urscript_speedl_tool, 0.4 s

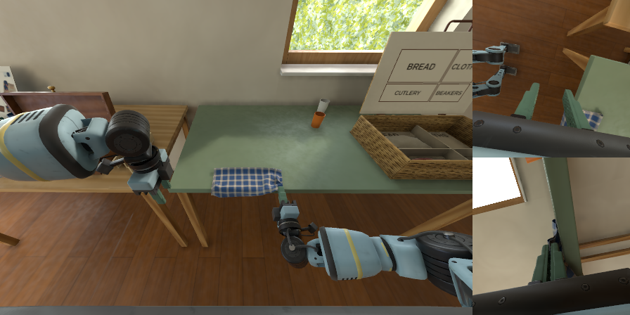R 170 511 339, 1 0 100, 0 100 0, 2. L -209 391 253, 0 100 0, 0 0 100, 40. Base. Head 0 45. Camera 529, 0 70 71, 100 0 0

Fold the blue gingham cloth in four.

speedl(in_tool([-0.059, 0.000, -0.032, 0.00, 0.00, 0.00]), a=5) # right
rq_move(246) # right
speedl(in_tool([0.000, 0.000, 0.000, 0.00, 0.00, 0.00]), a=5) # left
rq_move(162) # left
set_base([0.031, -0.058, 0.000])
set_head([0.00, 0.00])
